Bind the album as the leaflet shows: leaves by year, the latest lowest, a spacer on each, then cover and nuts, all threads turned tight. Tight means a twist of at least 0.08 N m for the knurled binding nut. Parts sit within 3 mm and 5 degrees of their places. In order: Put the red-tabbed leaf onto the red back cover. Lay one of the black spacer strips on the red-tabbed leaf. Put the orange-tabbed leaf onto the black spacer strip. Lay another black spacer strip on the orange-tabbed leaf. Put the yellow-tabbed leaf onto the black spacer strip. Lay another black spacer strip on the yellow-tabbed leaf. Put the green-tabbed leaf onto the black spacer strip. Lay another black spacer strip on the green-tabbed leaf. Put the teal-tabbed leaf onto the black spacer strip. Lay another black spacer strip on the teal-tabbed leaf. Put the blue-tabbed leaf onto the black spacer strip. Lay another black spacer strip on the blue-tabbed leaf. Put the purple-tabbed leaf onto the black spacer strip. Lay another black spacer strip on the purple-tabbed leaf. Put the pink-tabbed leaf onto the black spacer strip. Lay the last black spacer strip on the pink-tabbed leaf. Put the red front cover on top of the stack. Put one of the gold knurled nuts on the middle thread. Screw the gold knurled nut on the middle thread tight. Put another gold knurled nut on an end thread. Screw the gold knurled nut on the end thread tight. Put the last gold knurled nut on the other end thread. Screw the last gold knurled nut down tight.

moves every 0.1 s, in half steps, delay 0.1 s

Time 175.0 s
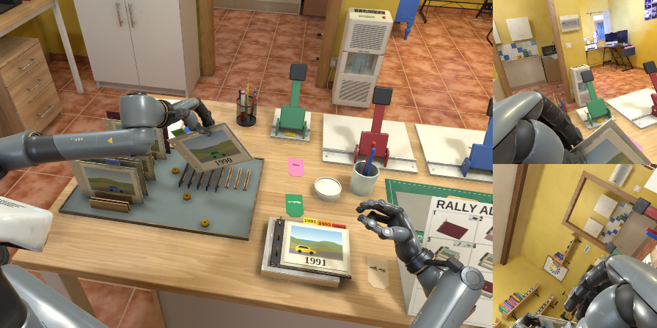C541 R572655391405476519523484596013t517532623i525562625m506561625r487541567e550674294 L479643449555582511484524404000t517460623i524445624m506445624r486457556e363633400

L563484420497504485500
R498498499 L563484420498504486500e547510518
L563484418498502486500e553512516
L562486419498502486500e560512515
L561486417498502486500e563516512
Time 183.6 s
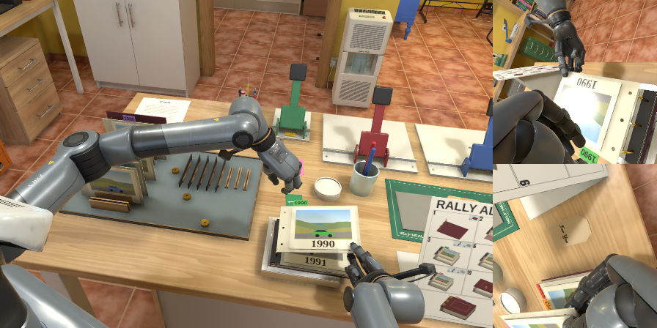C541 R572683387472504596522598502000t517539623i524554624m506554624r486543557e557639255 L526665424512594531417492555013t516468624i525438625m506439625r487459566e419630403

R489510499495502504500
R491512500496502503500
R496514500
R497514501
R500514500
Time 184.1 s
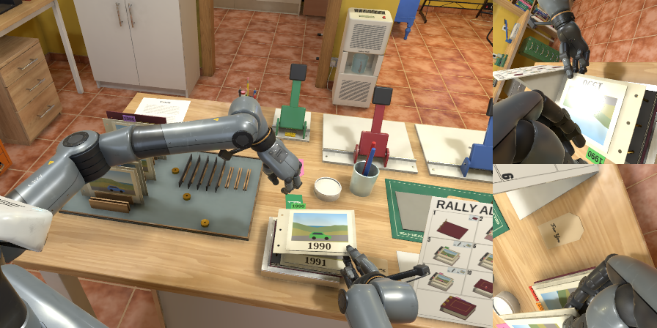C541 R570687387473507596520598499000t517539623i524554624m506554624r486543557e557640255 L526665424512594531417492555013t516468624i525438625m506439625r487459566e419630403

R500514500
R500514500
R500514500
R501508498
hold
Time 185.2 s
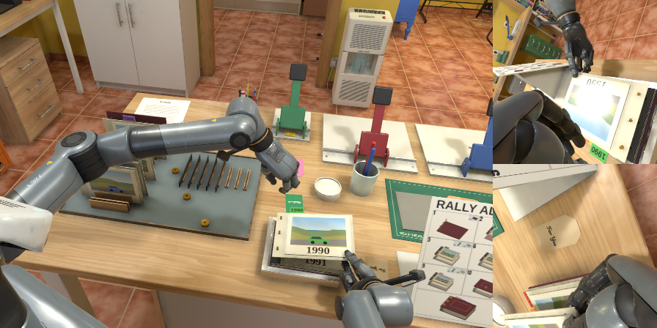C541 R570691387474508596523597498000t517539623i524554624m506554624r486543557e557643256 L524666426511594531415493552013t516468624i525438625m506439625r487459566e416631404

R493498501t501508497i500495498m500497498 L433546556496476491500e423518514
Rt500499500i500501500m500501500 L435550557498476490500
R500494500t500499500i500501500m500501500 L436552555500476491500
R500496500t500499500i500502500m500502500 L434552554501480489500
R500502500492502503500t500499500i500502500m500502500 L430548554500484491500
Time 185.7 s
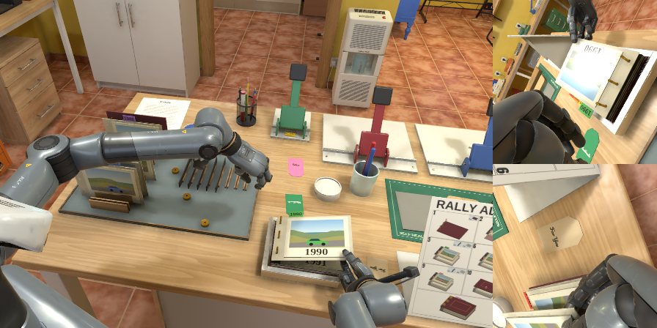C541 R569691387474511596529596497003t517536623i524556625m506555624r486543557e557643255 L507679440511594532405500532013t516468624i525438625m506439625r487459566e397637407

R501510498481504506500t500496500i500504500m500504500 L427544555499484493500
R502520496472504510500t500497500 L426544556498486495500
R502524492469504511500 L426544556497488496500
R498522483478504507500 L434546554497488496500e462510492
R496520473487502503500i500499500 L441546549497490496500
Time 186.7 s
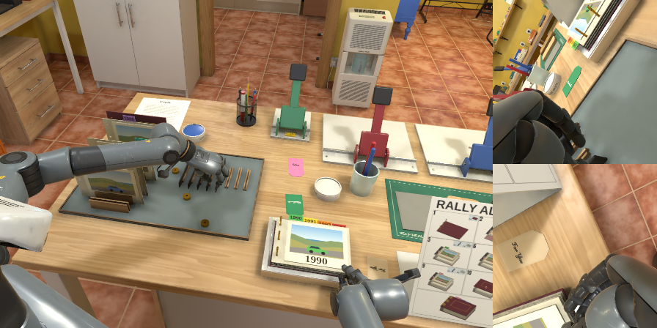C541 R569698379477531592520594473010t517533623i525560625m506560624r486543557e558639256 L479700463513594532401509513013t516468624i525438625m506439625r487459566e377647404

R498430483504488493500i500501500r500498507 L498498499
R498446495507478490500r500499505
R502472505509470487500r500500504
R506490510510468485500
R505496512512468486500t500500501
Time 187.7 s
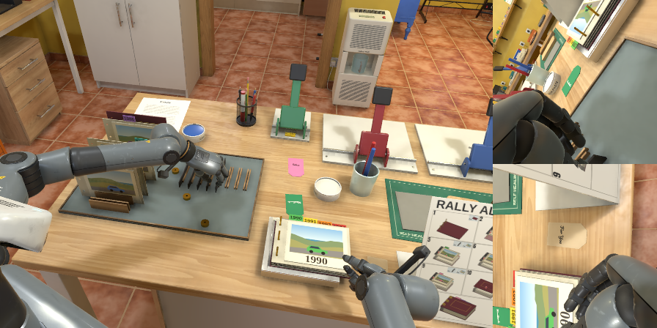C541 R568685379444527578547588502012t517532624i525561625m506561624r487541566e557636254 L478700463513594532401509513013t516468624i525438625m506439625r487459566e377647404

R502500510512468481500
R501500507514468482500
R501498507514470482500
R501498507512470481500
R499496506513470480500
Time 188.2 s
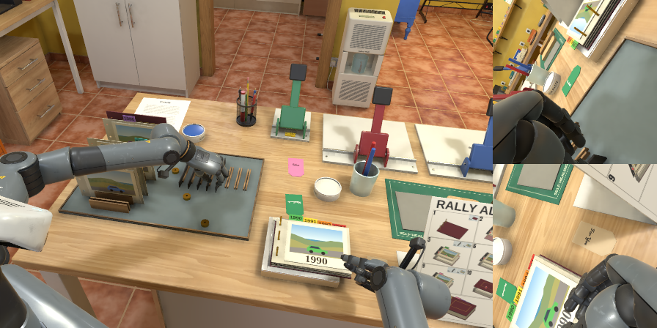C541 R568685381428530562557578527012t517532624i525561625m506561624r487541566e558643258 L478700463513594532401509513013t516468624i525438625m506439625r487459566e377647404

R499496506513470480500
R500496504513472480500
R500494504513472480500
R498494504513472480500
R495494504515472480500
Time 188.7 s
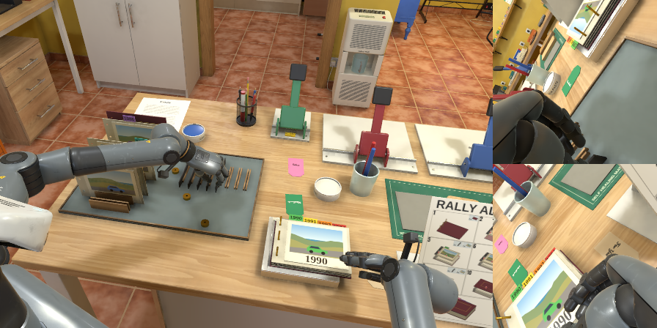C541 R568685382420539545559562552012t517532624i525561625m506561624r487541566e559648262 L478700463513594532401509513013t516468624i525438625m506439625r487459566e377647404

R495494506515472480500
R494494508514472478500
R491494509514472478500
R487496511514472478500
R486496513512474477500
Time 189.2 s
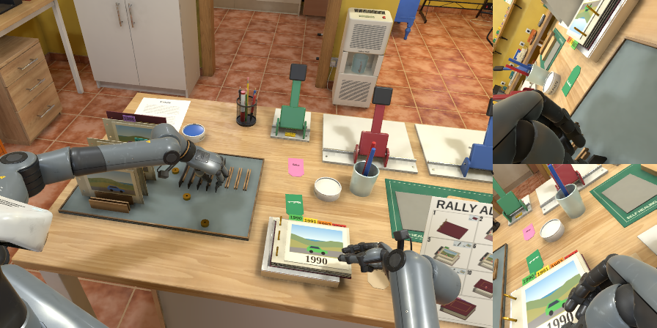C541 R566684383419551529553542574012t517532624i525561625m506561624r487541566e559652266 L478700463513594532401509513013t516468624i525438625m506439625r487459566e377647404

R483496516512474477500
R480496517514474478500
R479496519515474476500
R478496520515474476500
R475496523515474476500
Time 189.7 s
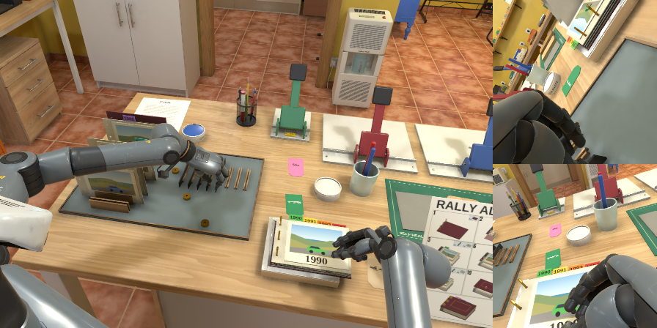C541 R562683387426566516539522589012t517532624i525561625m506561624r487541566e559655272 L478700463513594532401509513013t516468624i525438625m506439625r487459566e377647404

R472498524513476475500e502500523
R471498526512476477500
R472498524511478479500
R479498519509484482500
R485498512507490490500
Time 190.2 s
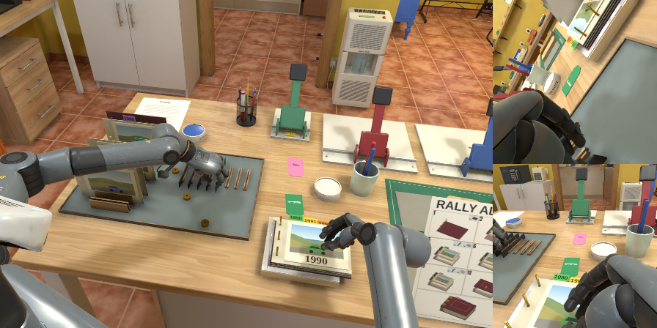C541 R555683394440579509520504598012t517532624i525561625m506561624r487541566e559656279 L478700463513594532401509513013t516468624i525438625m506439625r487459566e377647404

R493500505505496496500
hold
R500500500500500500500
hold
hold
L501508503
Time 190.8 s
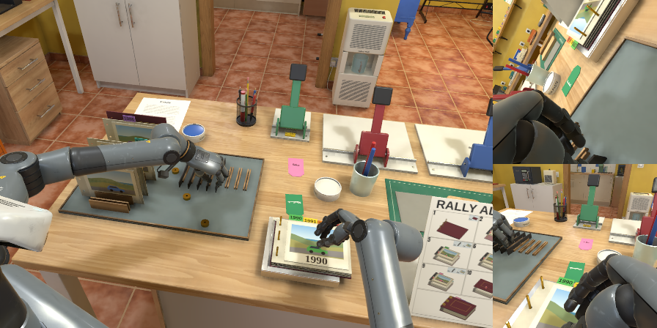C541 R553683396444582509515500599012t517532624i525561625m506561624r487541566e559657280 L478700463513594532401509513013t516468624i525438625m506439625r487459566e377647404

L504518506
L506530510
L507534513
L505532512501500498500
L503522508
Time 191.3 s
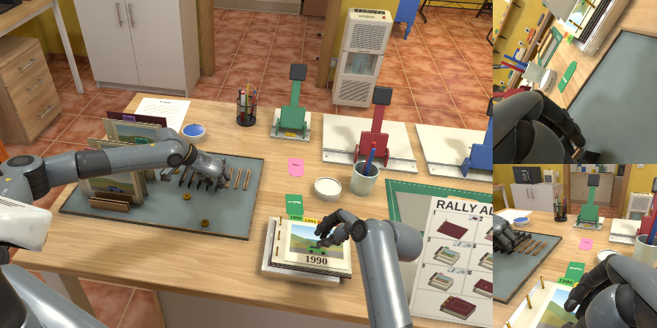C541 R553683396444582509515500599012t517532624i525561625m506561624r487541566e559657280 L479706466513594532401509513013t516468624i525438625m506439625r487459566e380649404

L501512503
hold
hold
Lt501496500i500503500m500503500
Lt501494500i500505500m500505500
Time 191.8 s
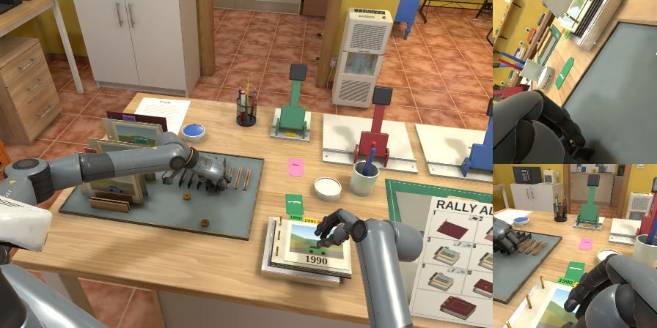C541 R553683396444582509515500599012t517532624i525561625m506561624r487541566e559657280 L480709467513594533401510513013t516468624i525438625m506439625r487459566e381651404

Lt500494500m500505500
Lt500494500i500505500m500505500
Lt500494500i500505500m500505500
Lt500499500i499505500m500501500
Rt500498500i500502500m500503501 L499498502t501487495i500505498m500506497r500500499
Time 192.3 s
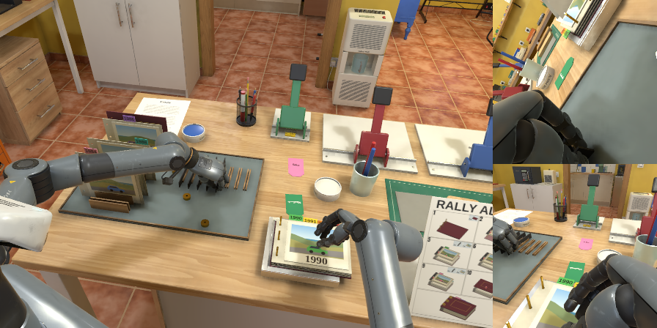C541 R553683396444582509515500599012t517532624i525561625m506561624r487541566e559657280 L480709467513594533401510513000t517462625i524445625m506445626r487459566e381651404

R495496504503496499500t500492500i501508500m500508501 L499494502t503475488i499510494m500511493r500500497
R491490509507492499500t500488500i501511500m500511500 L500486500t505466482i499515492m500515491
R483482516516486499500i501509500 L500472500r500500497
R476476521524480497500m500505500 L501456498498500499500t505469484m500516491r500500497
R471474526527476496500 L505440489497500496500
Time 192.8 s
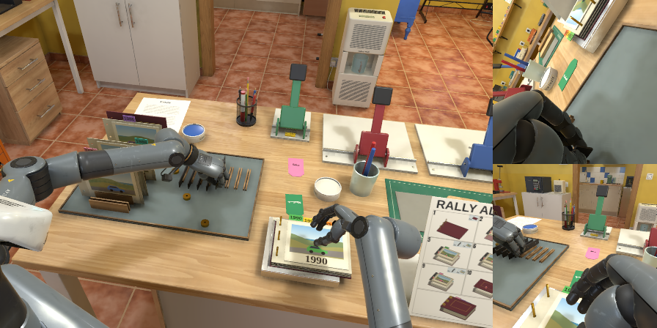C541 R551681398444582511507491599034t516521624i526572625m506572624r487541566e558658282 L480705467514594532401510513000t516459623i524445624m506445624r487459563e381650404

R471474526527476496500 L513436475496502491500r500500497e482476500
R471474526527476496500 L526450453492508480500e480486499
R473476522527476496500 L540470431490510472500t506470484r500499497e475510492
R476478521527476496500 L546480420489512469500e478522491
R477480519527476496500 L547480418490514468500
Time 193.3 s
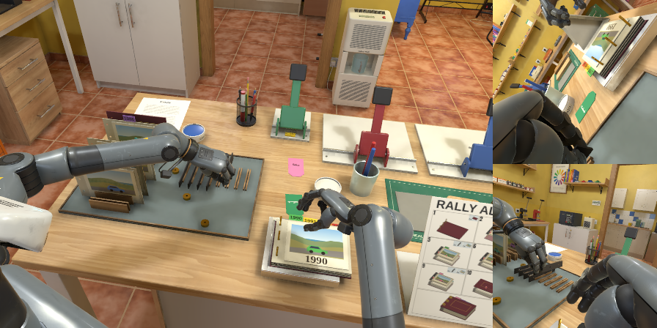C541 R543674405444581519484467593036t516520624i526573625m506573625r487541566e556663289 L488692454531592526405527517000t516458623i524445624m506446624r487459558e376647404

R477482518527476496500 L549478417490514468500r500499499
R480482517527476496500 L549476417490516468500
R480482517528476494500 L549472417492518467500
R479482519528476494500 L547470418494516468500
R477482518527476496500 L541466420494516468500
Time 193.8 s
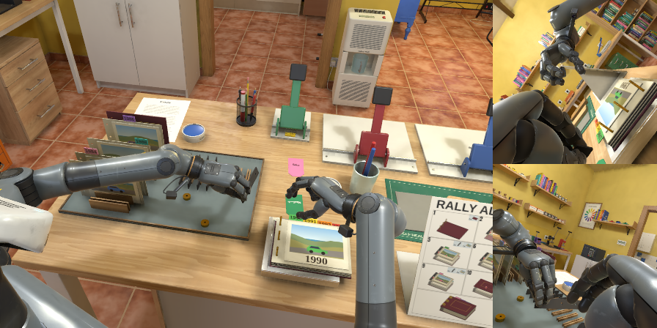C541 R537669411443578526462447575036t516520624i526573625m506573625r487541566e552667298 L502685432559579513421555527000t516458623i524445624m506446624r486458557e374656401

R477480518527476496500 L533460423493518470500
R477480519528476494500 L524454427493520470500
R476478521528476494500 L514454438494518472500
R476480521525476495500 L513472457497512480500e514532487
R476484521523478494500 L517492475498508490500
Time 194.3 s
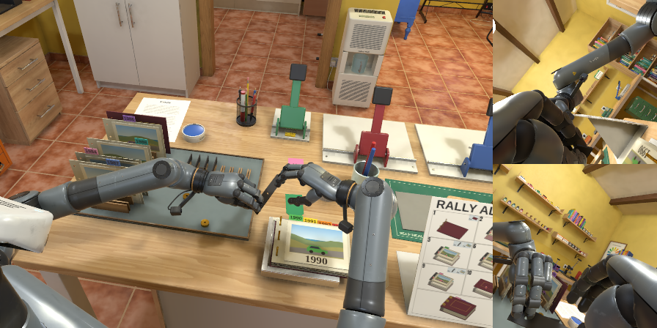C541 R531663416440573532444433549036t516520624i526573625m506573625r487541566e548667310 L509673413579561499443575534000t516458623i524445624m506446624r486458557e376670396

R477494518518486496500 L514500489498504495500
R482500513512492499500
R490500506504496500500
hold
hold
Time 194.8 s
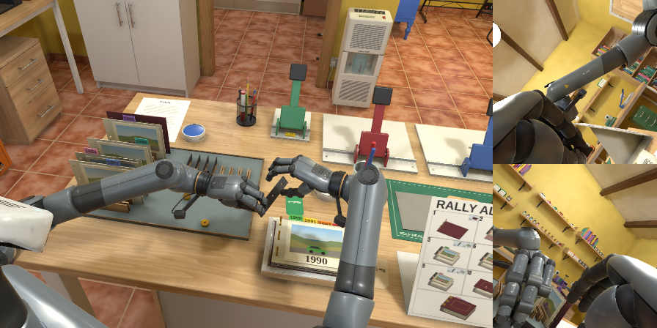C541 R526662420438571534438429534036t516520624i526573625m506573625r487541566e544666317 L512673411581558497446577535000t516458623i524445624m506446624r486458557e379673395

R500502500500500500500
hold
R500502500
R504508497
R510516494501502503500e504504488
R513528493502504505500
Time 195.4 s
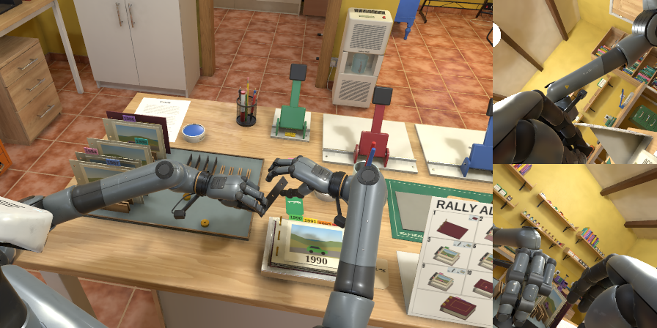C541 R526663420438571534438429534036t516520624i526573625m506573625r487541566e544666317 L511673411581558497446577535000t516458623i524445624m506446624r486458557e379673395

R510536494502504505500
R495538502500502504500
R481532511
R477524513
R484516510
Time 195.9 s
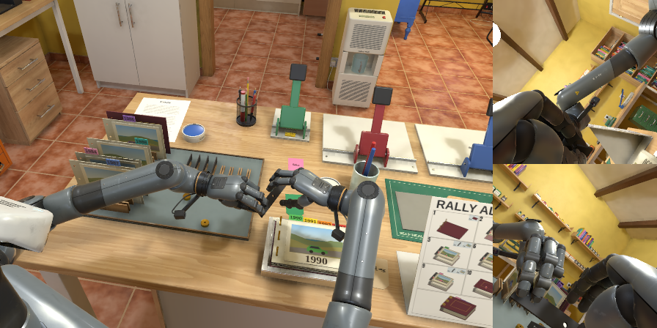C541 R526672420436568536442427535036t516520624i526573625m506573625r487541566e543670315 L512673411581558497446577535000t516458623i524445624m506446624r486458557e379673395

R491508504 Lt506471485i499517492m500516490r500499499
hold
hold
Rt500506500i500497500m500497500
Rt500508500i500495500m500495500
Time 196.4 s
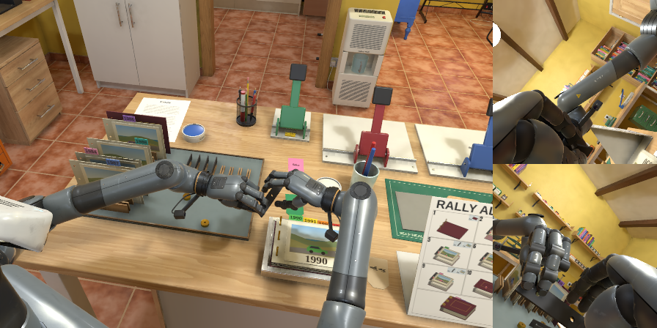C541 R524674421436568536442427535036t516520624i526573625m506573625r487541566e541671316 L512673411581558497446577535000t517459623i524445624m506446624r486457556e379673395

Rm500494500
Rt500506500i500495500m500494500
Rt500505500i500495500m500494500
Rt500500499i500495500m500499500
Rt501503499i500499500m500498499
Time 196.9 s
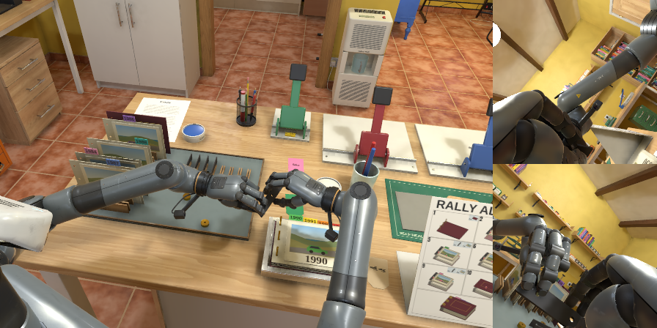C541 R524674421436568536442427535021t516528624i525566625m506566625r487541566e541671316 L512673411581558497446577535000t517459623i524445624m506446624r486457556e379673395

Rt501508498i500498499m500497498r500500499
Rt501512497i500497499m500495498r500500497
Rt501512497i500496499
Rr500500497
Rt501510498m500494498r500500497
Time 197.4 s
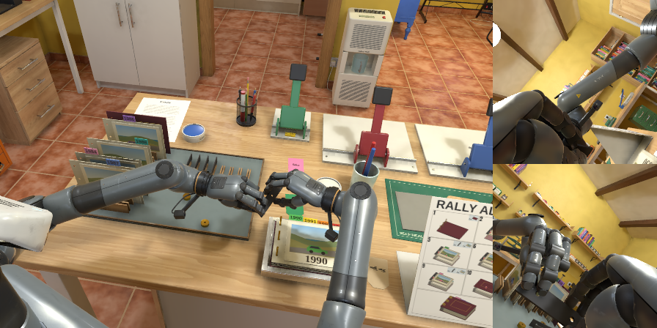C541 R524674421437568536442427535020t516529623i525566625m506566625r487541564e541671316 L512673411581558497446577535000t517459623i524445624m506446624r486457556e379673395

hold
Rr500500497
hold
Rr500501497 Lt503477490i499513495m500512494
Lt501492497i500504498m500504498
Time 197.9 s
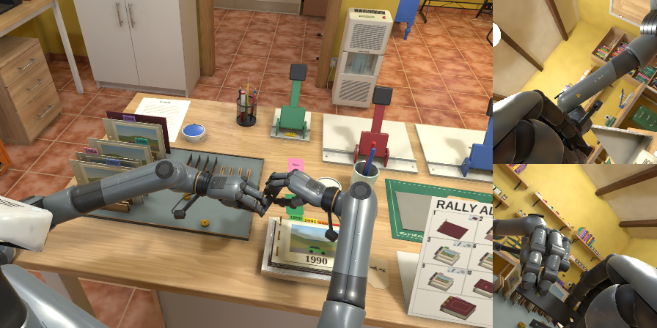C541 R524674421436568536442427535020t516529624i525565625m506566625r487541560e541671316 L512673411581558497446577535000t517459623i524445624m506446624r486457556e379673395

Lt500501500i500499500m500499500
Rm500495498r500501498 Lt500501500i500499500
Lt500501500i500498500m500498500
Lt500502500i500498500m500498500
Lt500506500i501495500m500495500r500501502
Lt500506500m500495500r500502505
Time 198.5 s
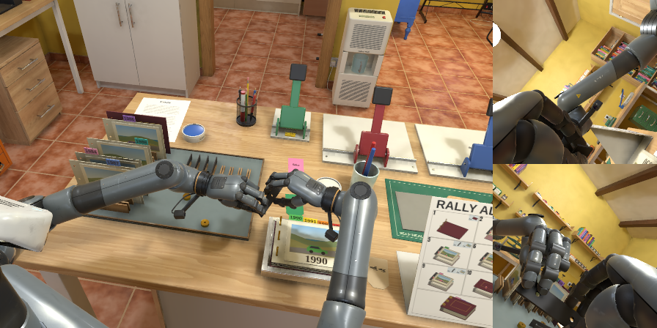C541 R524674421436568536442427535020t516529624i525565625m506566625r486542556e541671316 L512673411581558497446577535003t517462623i524442624m506443624r486457556e379673395

Li500498500m500497500r500503506
Lr500502507
Lr500501505
hold
Lr500500502
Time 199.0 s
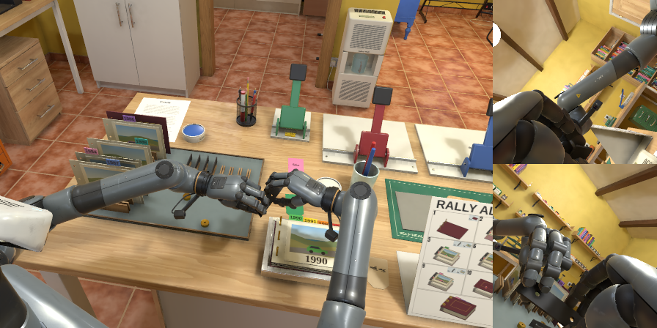C541 R524674421436568536442427535020t516529624i525566625m506566625r486542556e541671316 L512673411581558497446577535012t517467623i525439624m506439624r487460565e379673395

hold
hold
L488490505500500504500
L478478511501498512500
L478472520500496522500
R499500497 L486472527500496531500
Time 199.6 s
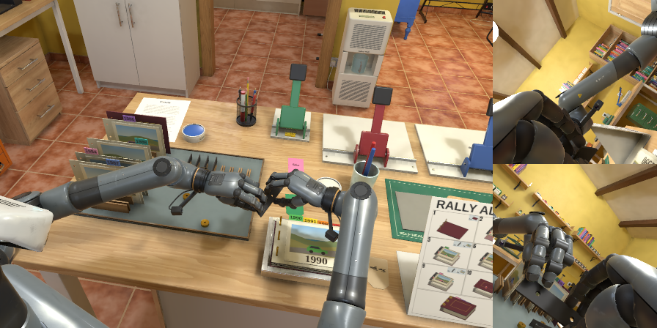C541 R524674421436568536442427535020t516529624i525566625m506566625r486542556e541671316 L509671412579561497443575535012t517467623i525439624m506439624r487460567e376669397

R502502496498498495500 L496472534500494538500
R505506496497496489500 L502478535500494540500
R504508493495492479500 L507480535500494538500
R504512488491488473500 L509482534501494537500e540432518
R503512486490484470500 L512482533500494538500
